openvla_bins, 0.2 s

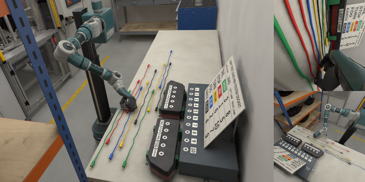R -54 124 1241, -12 97 -21, 96 6 -27, 1, tips 18 36 106, 18 59 107, 6 43 73, -10 40 65, -21 39 58. Base. Camera 788, -10 -83 -55

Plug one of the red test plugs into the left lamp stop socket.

128 128 128 128 128 128 0 129 133 125 129 125 126 128 128 127 128 128 127 129 128 127 128 128 128
